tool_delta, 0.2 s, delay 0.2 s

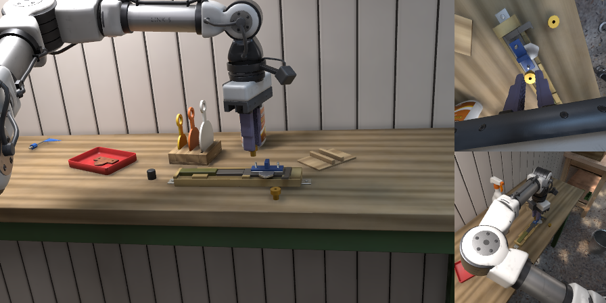R 19 317 898, 0 100 0, -46 0 -89, 17. Base. Camera 401, -3 35 94, 100 9 0

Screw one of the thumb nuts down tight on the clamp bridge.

R500497502500500489494 B500500500
